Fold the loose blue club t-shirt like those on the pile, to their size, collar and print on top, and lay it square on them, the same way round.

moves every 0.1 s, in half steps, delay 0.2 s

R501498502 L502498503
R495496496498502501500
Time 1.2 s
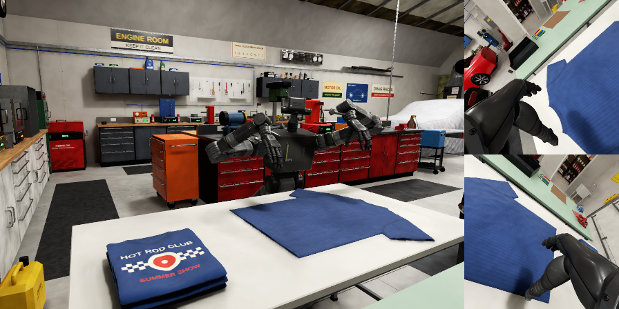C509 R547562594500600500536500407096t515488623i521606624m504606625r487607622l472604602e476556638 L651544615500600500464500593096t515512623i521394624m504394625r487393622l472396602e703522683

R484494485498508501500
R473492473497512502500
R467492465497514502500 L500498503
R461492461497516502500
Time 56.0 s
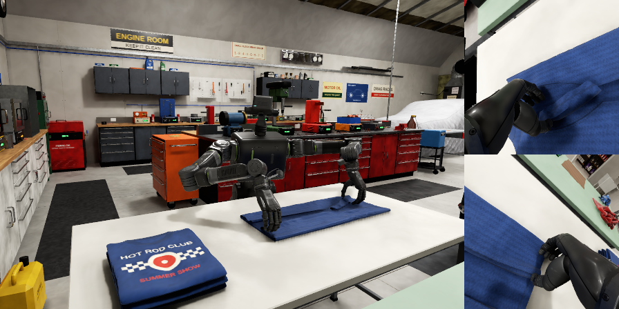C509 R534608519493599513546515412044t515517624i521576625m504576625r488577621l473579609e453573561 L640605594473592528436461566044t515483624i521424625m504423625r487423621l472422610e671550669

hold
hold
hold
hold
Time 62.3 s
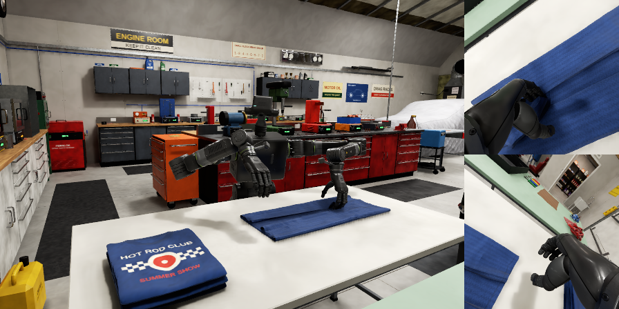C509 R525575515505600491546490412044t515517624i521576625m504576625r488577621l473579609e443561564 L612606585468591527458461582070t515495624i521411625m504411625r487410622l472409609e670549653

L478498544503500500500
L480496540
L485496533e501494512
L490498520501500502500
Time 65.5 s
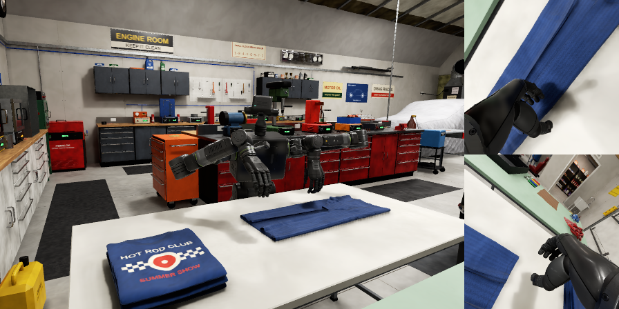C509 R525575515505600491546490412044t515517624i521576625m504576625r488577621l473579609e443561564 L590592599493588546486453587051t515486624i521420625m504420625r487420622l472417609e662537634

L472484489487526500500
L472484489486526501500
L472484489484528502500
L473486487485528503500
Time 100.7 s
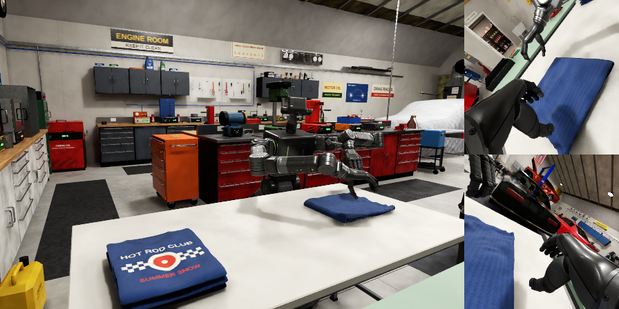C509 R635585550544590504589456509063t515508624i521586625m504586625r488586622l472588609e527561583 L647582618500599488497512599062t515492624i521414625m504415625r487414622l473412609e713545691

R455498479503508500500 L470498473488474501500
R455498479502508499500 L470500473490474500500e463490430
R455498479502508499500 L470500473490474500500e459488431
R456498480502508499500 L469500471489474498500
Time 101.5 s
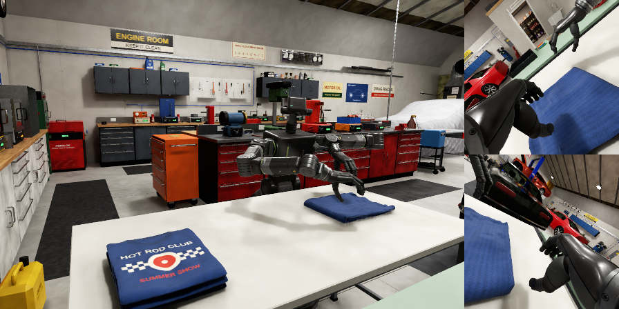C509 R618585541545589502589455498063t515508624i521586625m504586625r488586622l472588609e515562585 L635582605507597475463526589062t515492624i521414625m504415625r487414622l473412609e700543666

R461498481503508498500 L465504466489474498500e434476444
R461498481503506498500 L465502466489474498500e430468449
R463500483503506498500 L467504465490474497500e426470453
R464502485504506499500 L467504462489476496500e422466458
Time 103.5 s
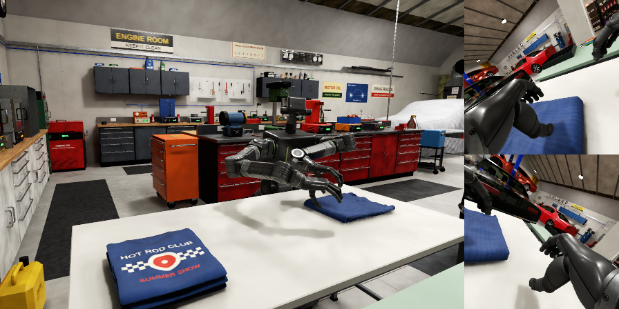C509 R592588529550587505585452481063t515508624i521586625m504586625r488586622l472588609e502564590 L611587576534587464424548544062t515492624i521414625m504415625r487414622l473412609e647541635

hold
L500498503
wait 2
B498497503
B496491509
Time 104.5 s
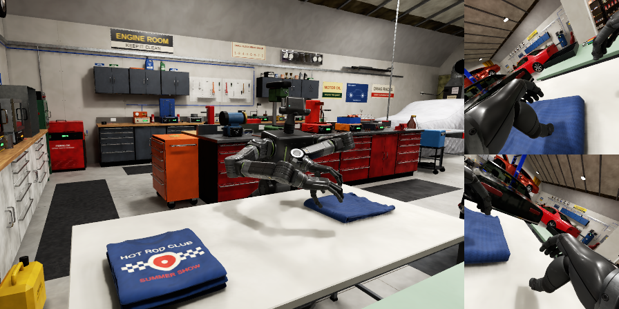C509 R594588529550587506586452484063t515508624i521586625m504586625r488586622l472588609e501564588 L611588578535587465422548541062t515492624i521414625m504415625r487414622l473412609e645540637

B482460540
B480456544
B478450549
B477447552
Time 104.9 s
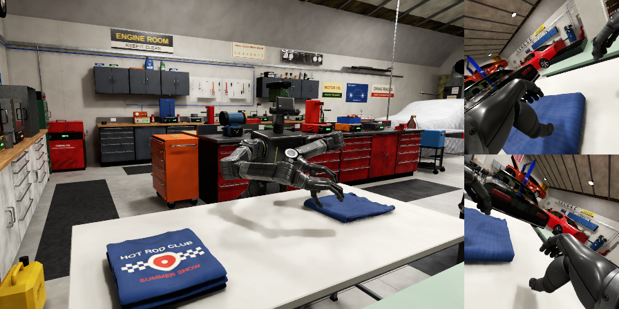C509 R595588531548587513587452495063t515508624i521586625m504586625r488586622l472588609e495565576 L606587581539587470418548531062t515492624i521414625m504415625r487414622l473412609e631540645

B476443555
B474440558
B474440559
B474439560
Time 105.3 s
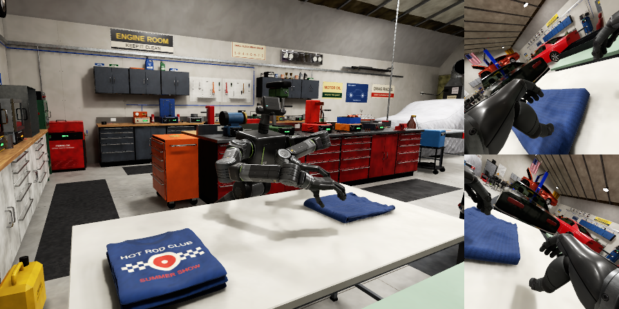C509 R596588533546587521587452510063t515508624i521586625m504586625r488586622l472588609e491565561 L599587585544587477414548517062t515492624i521414625m504415625r487414622l473412609e613540651

B474438561
B474438560
B474440558
B475441557
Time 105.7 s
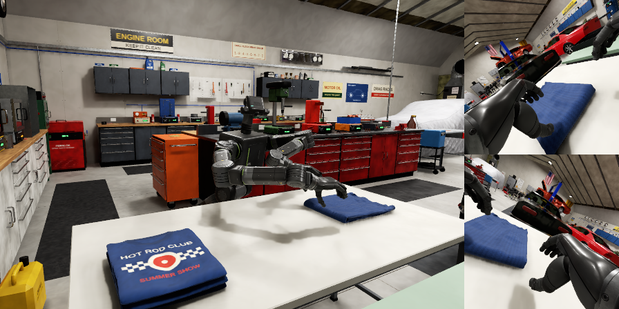C509 R598588536541587529584452526063t515508624i521586625m504586625r488586622l472588609e489565544 L591587587547587485412548500062t515492624i521414625m504415625r487414622l473412609e592540655

B476444555
B477447552
B479452548
B480456544
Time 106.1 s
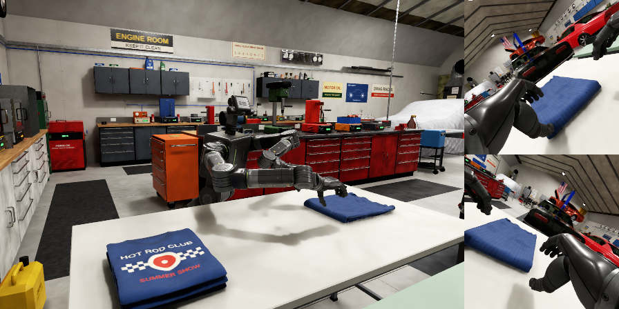C509 R599588539536586535579452538063t515508624i521586625m504586625r488586622l472588609e489564532 L584587588549587493413548487062t515492624i521414625m504415625r487414622l473412609e577540656

B482461539
B484466533
B487473527
B490479521
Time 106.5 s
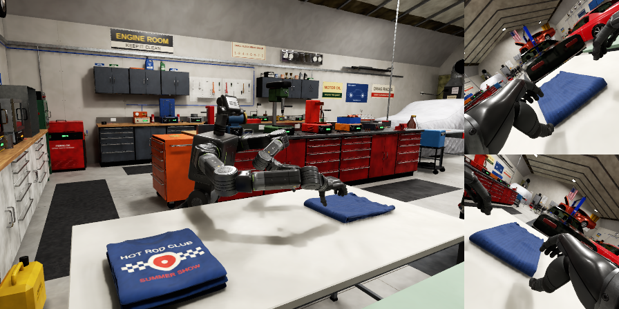C509 R599588541531587539573452549063t515508624i521586625m504586625r488586622l472588609e492564518 L577587588550587500416548475062t515492624i521414625m504415625r487414622l473412609e559540654

B493485515
B496491509
hold
hold
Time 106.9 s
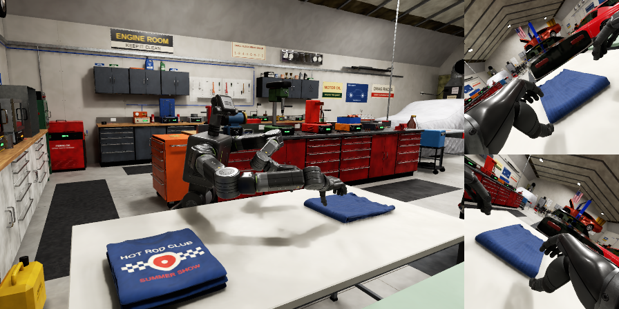C509 R599588542529587541570452552063t515508624i521586625m504586625r488586622l472588609e494564514 L575587588550587502417548471062t515492624i521414625m504415625r487414622l473412609e555540653

hold
hold
hold
R508504507496502505500t500504500i500496500m500496500r500496500l500496500 L506506505499500506500t500496500i500504500m500504500r500504500l500504500e509518508
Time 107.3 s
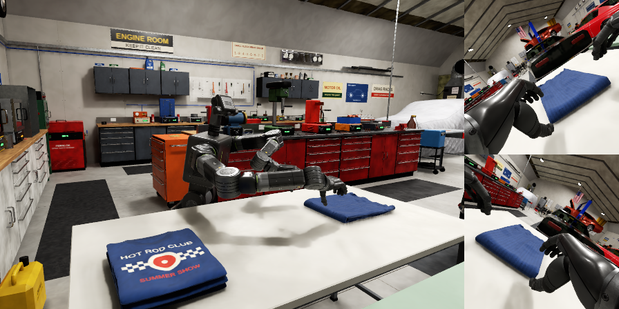C509 R599588543529587541570452552063t515508624i521586625m504586625r488586622l472588609e494564513 L575587588549587502417548471062t515492624i521414625m504415625r487414622l473412609e554540653

R517514513492502509500t500509500m500498500 L518514511497498512500t501490500i500506500m500502500e517532520
R523518518488502511500t500502500i500498500r500498500l500498500 L527520517495498516500t500498500i500503500r500502500l500501500e519532523
R523518515488504511500t500507500i500496500m500498500r500499500l500499500 L526518515495498516500t500493500i500504500m500502500r500501500l500501500
R522518516490504513500t500499500i500499500 L522518513495498514500t500502500i500500501
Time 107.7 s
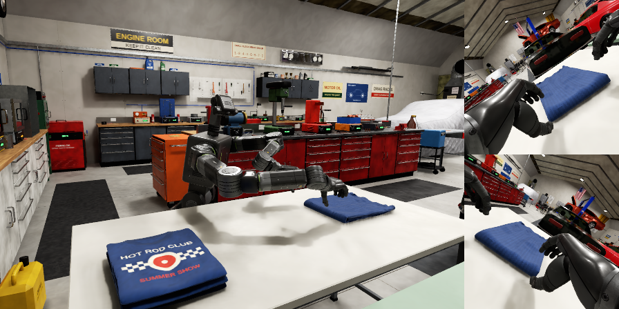C509 R601590543526589537573457553055t515513624i521582625m504583625r488582622l472584609e496564514 L577590589544590501415543470053t515486624i521419625m504417625r487418622l473416609e556543655

R521516512490504513500 L521518512495498514500m500501500l500501500
R521516515490502513500 L522518513496498515500i500499500
R522516516488502511500 L525518514496498515500
R522516516488504511500 L525518514496498515500
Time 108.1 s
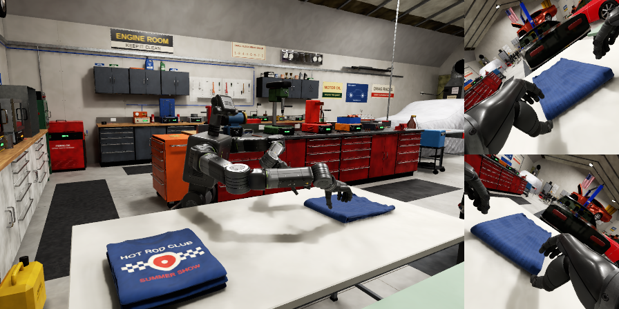C509 R607595546517594529578469555053t515513624i521581625m504581625r488582622l472583609e504561519 L583595592533594499411531467053t515487624i521419626m504419625r487418622l473417609e559548661

R521518515488504511500 L522518513496498515500
R522518513488502511500 L522518513493498515500
R523518515490502513500 L522520513495498514500
R522518516490504513500 L525520514496498515500
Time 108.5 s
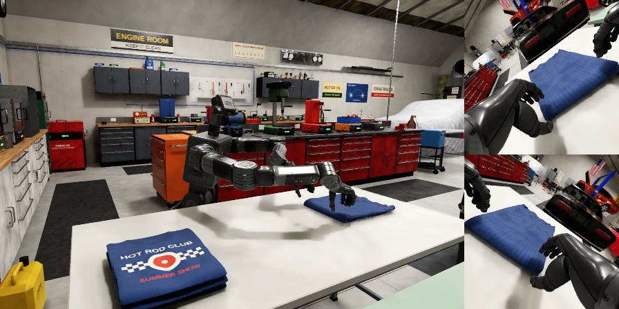C509 R611599548511597522581479555053t515513624i521581625m504581625r488582622l472583609e509560522 L587599594524597497409521465054t515487624i521419625m504418625r487418622l473416609e561550664

R519516516490504510500 L522518513496498515500
R512508509492502506500 L513510508
L504500505
hold
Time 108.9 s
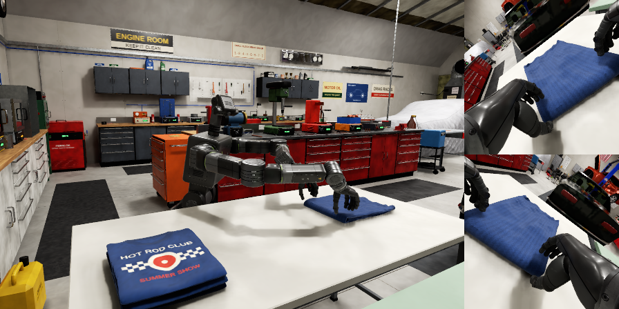C509 R615603551503599515583489554053t515513624i521581625m504581625r488582622l472583609e517558529 L592603596514599494408510463054t515487624i521419625m504418625r487418622l473416609e563553668

L497496502
R498498504
hold
hold
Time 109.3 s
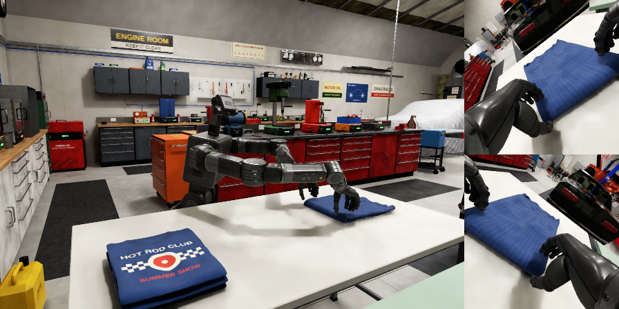C509 R615603550502599514583490554053t515513624i521581625m504581625r488582622l472583609e518558530 L592603596514599494408511463054t515487624i521419625m504418625r487418622l473416609e563554669

R499498506 L500498503
hold
hold
hold
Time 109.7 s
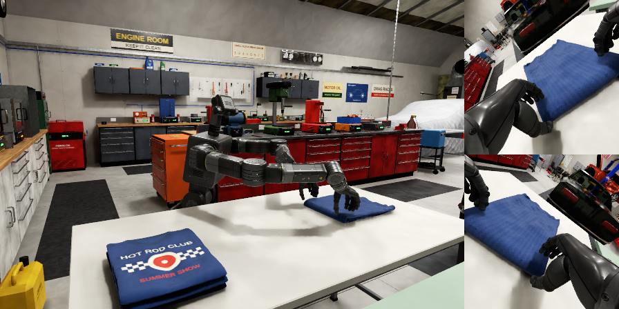C509 R615603551502599514583490554053t515513624i521581625m504581625r488582622l472583609e518558530 L592603596514599494408511463054t515487624i521419625m504418625r487418622l473416609e563554669

R498506504 L500506503
R498514501 L500514503
R498518501 L498520501
R498516501 L498518501e499506498
R500516503 L498518501
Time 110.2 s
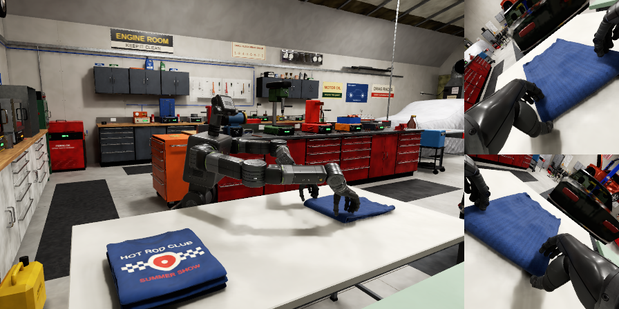C509 R615606551502599514583490554053t515513624i521581625m504581625r488582622l472583609e518559530 L592605596514599494408511463054t515487624i521419625m504418625r487418622l473416609e563555669

R498516501 L498516501
R498516501 L498518501
R498518501 L500516503
R498518501 L500518503
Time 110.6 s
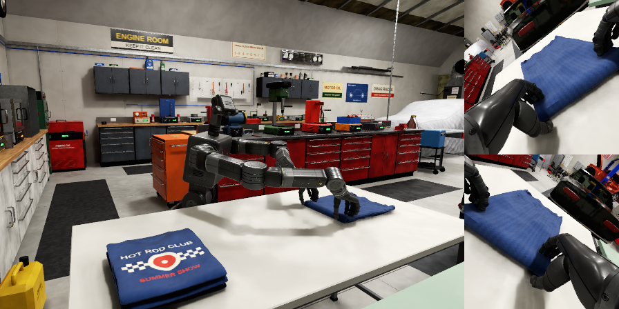C509 R616610551502599514583490554053t515513624i521581625m504581625r488582622l472583609e518562531 L592610596514599494408511463054t515487624i521419625m504418625r487418622l473416609e563557668

R498516501 L500516503498500501500
R498508501 L498510501e499518498
R497504502
hold
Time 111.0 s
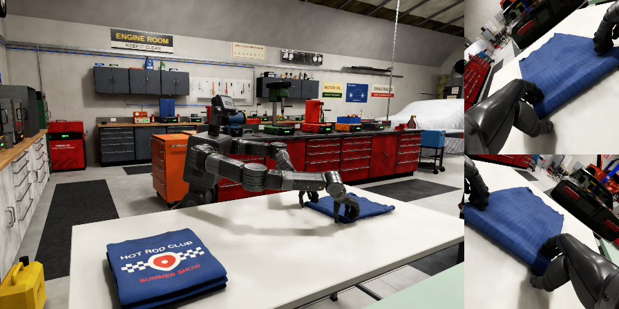C509 R616613551503599515583490554053t515513624i521581625m504581625r488582622l472583609e519563531 L592613596514599494408510463053t515487624i521419625m504419625r487418622l473416609e563559668

R498502501
Ri501500500 Lm500500501
Rm500501501
R500502503502500499500t500505500i500495500m500496501r500495500l500495500 L501504502502500499500t500495500i500505500m500504501r500505500l500504500
R501504502504500495500i500495500e499502498 L502504503502500493500m500505500
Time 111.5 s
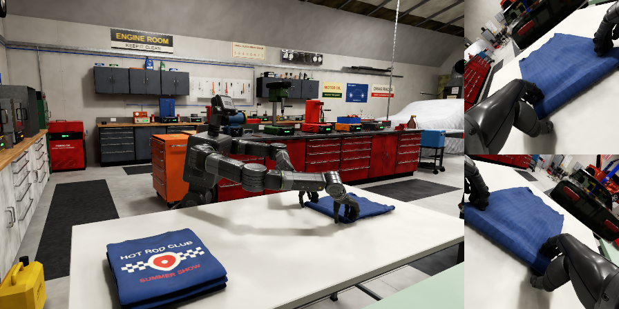C509 R616613551503599515583489554053t515513624i521581625m504581625r488582622l472583609e519564531 L592613596514599494408511463053t515487624i521419625m504419625r487418622l473416609e563560668

R502504503505500494500i500495500m500495500r500495500l500495500 L502504503502500493500t500495500i500505500m500505500r500505500l500504500
R502504503504500495500t500504500i500495500m500495500r500495500l500495500 L502504503501500494500t500496500i500505500m500505500r500505500l500504500e499512498
R504504505t500504500i500495500m500495500r500495500l500495500 L504504505502500496500t500496500i500505500r500505500l500504500e498518501
R504506505502500496500t500504500i500495500m500495500r500495500l500495500 L505504506502500496500t500496500i500505500m500504500r500505500l500504500e498520501
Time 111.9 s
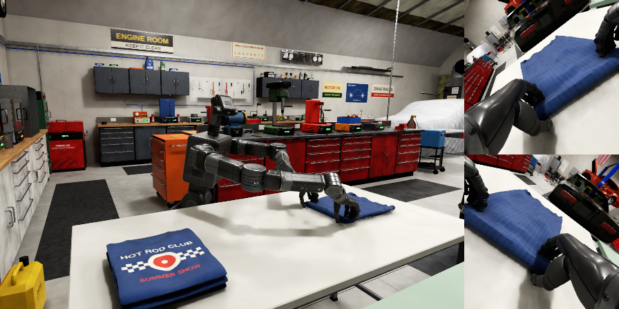C509 R617613551507598518583484554044t515517624i521575625m504576625r488576622l472577609e518564530 L593613596519598496408516463044t515483624i521425625m504424625r487424622l473421609e562560668

R505506506502500496500t500504500i500495500m500495500r500494500l500495500 L506504505502500496500t500496500i500505500m500504500r500505500l500504500e498516501
R504506505502500496500t500504500i500495500m500495500r500494500l500495500 L505504506502500496500t500496500i500505500m500504500r500505500l500504500
R505506506502500496500t500505500i500495500m500495500r500494500l501495500 L505506506501500494500t500496500i500505500m500504501r500505500l500504500
R505506506504500495500t500505500i500495500m500495500r500494500l501495500 L505506506501500494500t500496500i500505500m500504501r500505500l500505500
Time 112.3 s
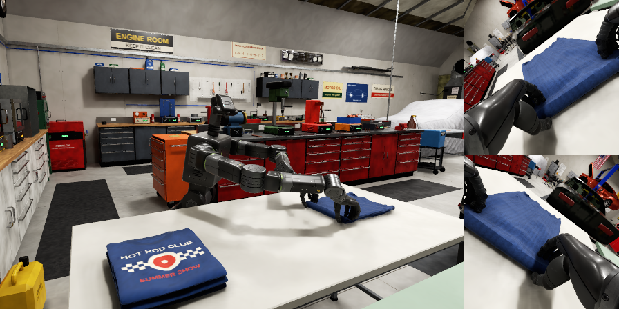C509 R618613552510598519582481554035t515520624i521569625m504570625r488569622l472571609e518565531 L594613597521598497409519463035t515479624i521431625m504429625r487430622l472427609e562563668

R505506506t500505500i500495500m500495500r500494500l500495500 L505506506502500496500t500496500i500505500m500504501r500505500l500505500
R505506504502500496500t500505500i500494500m500495500r500494500l500495500 L508506507504500495500t500495500i500505500m500505500r500505500l500505500
R506506505504500495500t499506500i500494500m500495500r500494499l500495500 L508506507504500495500i500506500m500505500r500506500l500505500
R504506505504500495500t499506500i500494500m500495500r500494499l500495500 L506506508504500495500t499495500i500506500m500505500r500506500l500505500
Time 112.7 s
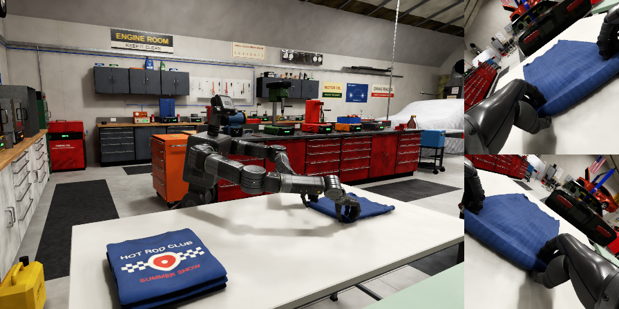C509 R619613552513597521582478553026t516523625i521564626m504565625r488563622l472565609e518566531 L595613597525597498410522464026t516476624i521436626m504434625r487435622l472432609e562563668

R502506503t499506500i500494500m500495500r500494500l500495500 L505506506502500496500t499495500i500506500m500505500r500506500l500506500e498512501
Rt500506499i500493499m500495500r500495500l500495500 Lt499495500i500507499m500504500r500506500l500506500e498514501
R500506503500500500500t499507499i500493499m500495500r500495500l500495500 Lt499494499i500507499m500505500r500506500l500506500
Ri500493499m500495500r500494499l500495500 Lt499493499i500507499r500506499l500506500
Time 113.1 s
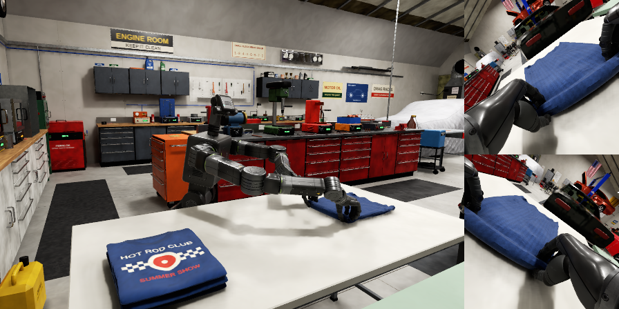C509 R620613553515596523581475553016t516528625i521558626m504561625r487557622l472559609e518567531 L597613598528596499410525464018t516473625i521441626m504439625r487441622l472438609e562563668

Rt499502500i500494500m500495500r500494499l500495500 Lt499498499i500507499m500505500r500507499l500506500
Ri500493499m499500500r500494499l500495500 Li500507499m499500500r500507499l500506500
Ri500492498m500500499r500494500l500495500 Li499507499l501506500
Rt500518495i499491496m500495498r500496500l501497500 Lt499497500i499505499m500501500r501502500l501503500
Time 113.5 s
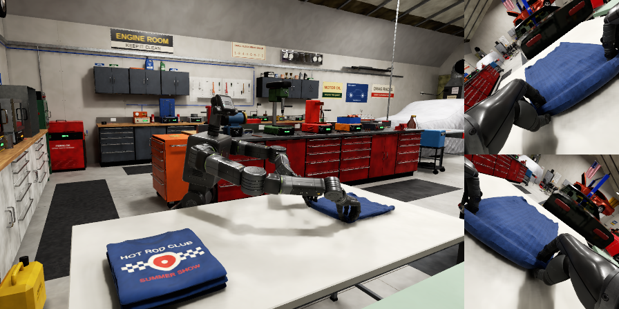C509 R620613553516596523581474553012t516529625i522554627m504557626r487552622l472553609e518567531 L597613598528596499410526464014t516473625i522445626m504442626r487448622l472446610e562564668

Rt502530489i498485493m500491497 L497506502t501484496i499509496m500504499l501500500
Rt504539482i497480490m500489495r501498499 Lt502471490i499515493m501508497
Ri497481491m501490496 Lt504462484i498521490m501511496r500502500l500500499
Rt503535484
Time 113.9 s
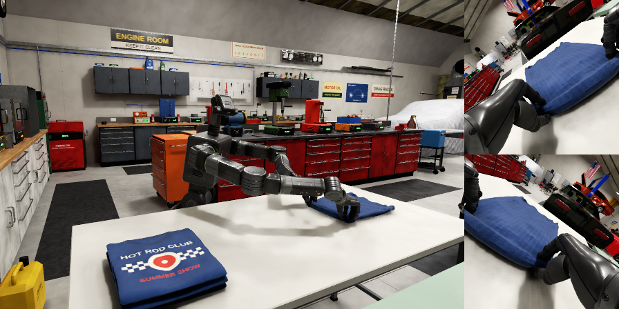C509 R620613553516596523581474553005t517533624i523551626m504555625r487549623l473549609e518567531 L597613598528596499410526464008t516469624i522448626m504443625r488450622l473449610e562564668

Ri497479490 Li496520491
Rt503535484i498478490m500490496r500498499 Lt503467485i497522490m500511496r500503499l500501500
Ri498477490 Lt503466485
Rm500489495 Lt503465484m500512495
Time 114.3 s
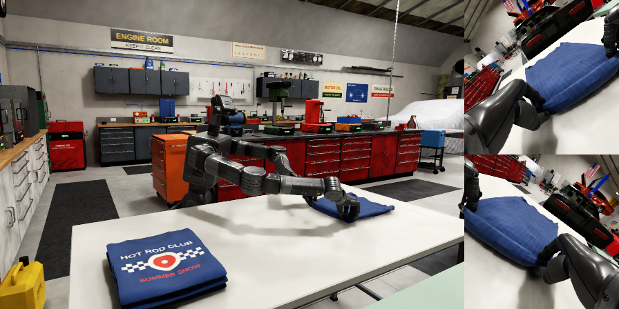C509 R620613553516596523581474553004t516534624i521553626m505555625r487549622l473549609e518567531 L597613598528596499410526464006t516467624i522448626m505444625r487450623l473450609e562564668

Rt503536483i497477489m501489495 Li497523489
Rm501489495 Lt503464483m500512495
Li497523489
hold
R500502500500500500500 L498502504500500500500
R503488500502500499500 L501488504502500499500
R504474502502500496500i497477489 L504476505502500496500
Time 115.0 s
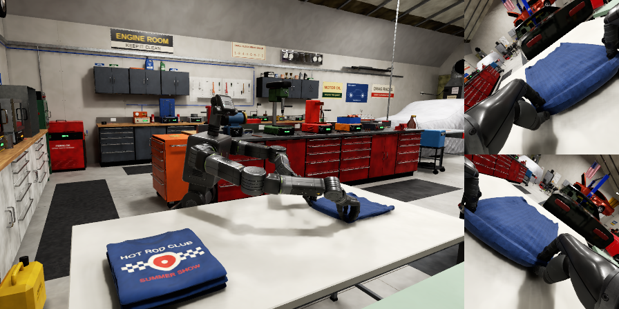C509 R620613553516596523581474553004t516534624i521552626m504554625r487549622l473549609e518567531 L597613598528596499410526464005t516467624i521448626m504445626r487451622l473451609e562564668

R505462504504500495500 L506464505502500493500i497524489m501511495
R504458505504500495500 L506458508502500493500t503466485i497523489
R505456506504500495500 L505456506502500493500t502473490i498518492m500508496
R505454506502500493500 L503454508501500494500t500481495i498513495m499506498
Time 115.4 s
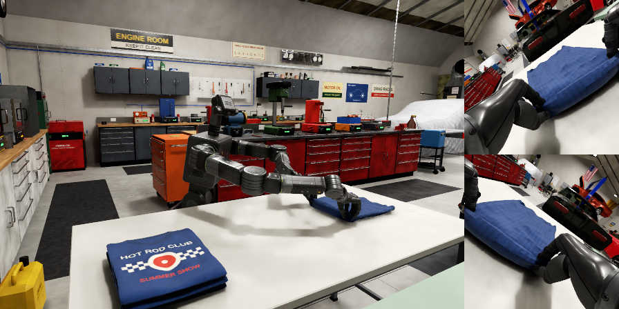C509 R622609553518595525580471553003t516534624i522552626m504553625r487548622l473549609e518567531 L598609598531595501411529465004t516467624i521448626m504446625r487452622l473451609e562562668

R502452506502500493500 L502454506501500494500t500481494e502472499
R501452504504500495500m501490495 L502452506501500494500
R500450503 L500450503502500496500t501480493
R499448506502500496500 L500448503502500496500
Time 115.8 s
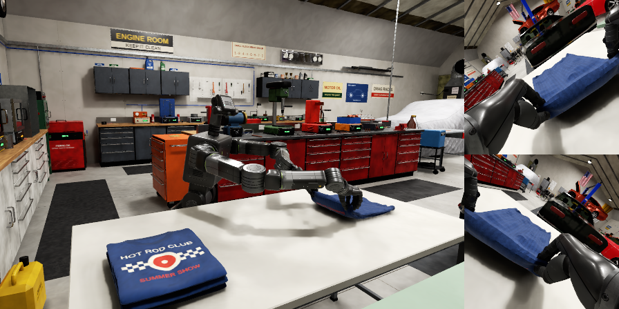C509 R623599554522594527579466552003t516534624i522552626m504553625r487548622l473549609e517563530 L600599599535593502413534465005t516467625i521448626m504446626r487452622l473451609e563555669

R499444506502500496500e502472499 L499446506502500496500
R499442506 L499444506502500496500
R498438504502500496500 L499440506
R498440507 L499440506500500497500e497466500
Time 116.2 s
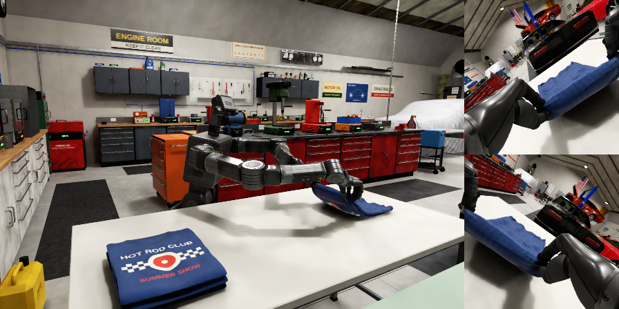C509 R623588555524592529578463551003t516534624i522552626m504553625r487548622l473549609e517558529 L600588600538592503414537466005t516467625i521448626m504446626r487452622l473451609e563549669

R498440504 L499440506500500497500e496462501
R498438507502500499500 L498440507502500496500e494462499
R498438507502500496500 L498438507e491452502
R498440507 L498440507500500497500e490450500
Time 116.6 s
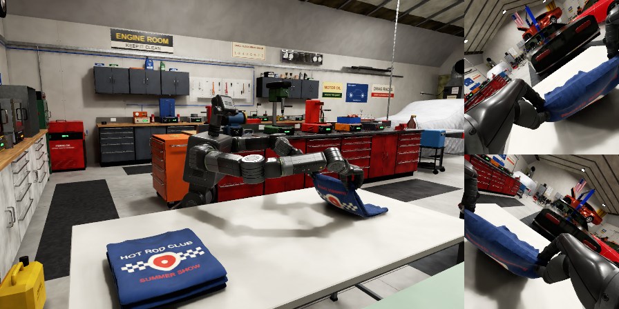C509 R623576556526592530577462551003t516534624i522552626m504553625r487548622l473549609e518553529 L600576600540592504414539466005t516467625i521448626m504446626r487452622l473451609e562542669

R498440507500500497500 L498442507e490452503
R495444506 L496446508500500497500e487452500
R495446506502500499500 L495444506e484450499
R492444506 L492442506500500497500
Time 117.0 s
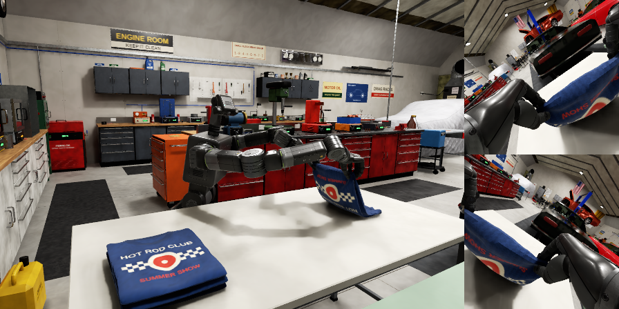C509 R623565556528591531576460550003t516534624i522552626m504553625r487548622l473549609e518549530 L600565601541591505415540466005t516467625i521448626m504446626r487452622l473451609e560534670

R489444506500502497500 L489444506
R486444505500502497500 L488446504500502497500e483460497
R484444502 L486446505e480454500
R481446504502502499500 L484446505500502497500e481460501
